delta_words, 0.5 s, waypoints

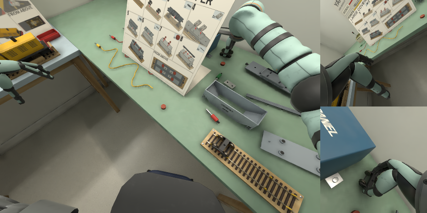R 296 379 504, 0 100 0, 53 0 85, 41, tips 13 11 104, 18 64 105, 3 65 105. L -384 257 219, 0 100 0, -42 0 -91, 81, tips 13 10 103, 18 -89 104, 3 -90 105. Base. Camera 1198, -5 87 49, 100 6 0

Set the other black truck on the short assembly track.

R up 42 near 23 tipaway 2 ccw 7 close 15t501520496i500486497m500492498 L right 0 tipaway 0 B500500501
